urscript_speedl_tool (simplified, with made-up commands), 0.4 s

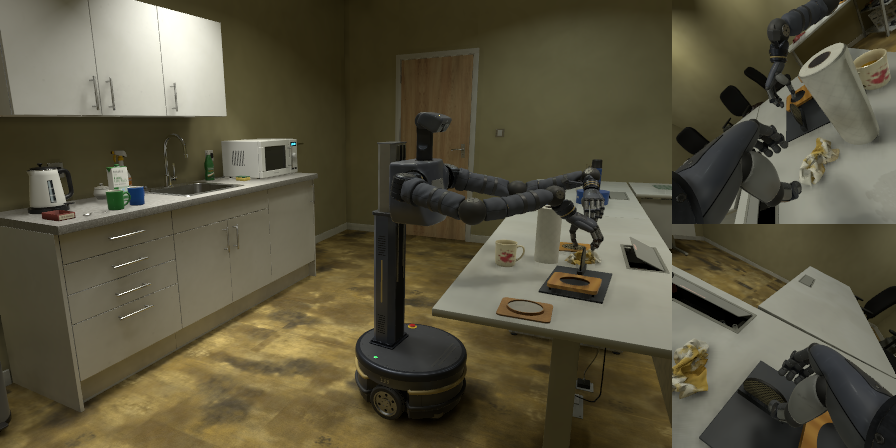R 900 445 1615, 15 97 21, 89 -4 -46, 38, tips 15 20 124, 21 73 125, 4 74 125, -12 74 122, -27 75 109. L 1032 406 1850, -9 97 -23, 37 24 90, 53, tips 15 -13 125, 21 -80 126, 4 -81 126, -12 -81 122, -28 -83 109. Base. Camera 1320, 0 22 98, 100 2 0

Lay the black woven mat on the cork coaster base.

right: speedl(in_tool([0.000, -0.002, 0.058, 0.00, 0.00, 0.00]), a=5)
right: rq_move(184)
right: set_thumb([0.000, 0.011, 0.000])
right: set_index([0.000, -0.013, 0.000])
right: set_middle([0.000, -0.012, 0.000])
right: set_ring([0.000, -0.015, 0.000])
right: set_little([0.000, -0.014, 0.000])
left: speedl(in_tool([0.000, 0.000, 0.000, 0.00, 0.00, 0.00]), a=5)
left: rq_move(115)
left: set_thumb([0.000, 0.000, 0.000])
left: set_index([0.000, 0.000, 0.000])
left: set_middle([0.000, 0.000, 0.000])
left: set_ring([0.000, 0.000, 0.000])
left: set_little([0.000, 0.000, 0.000])
set_base([0.000, 0.000, 0.000])
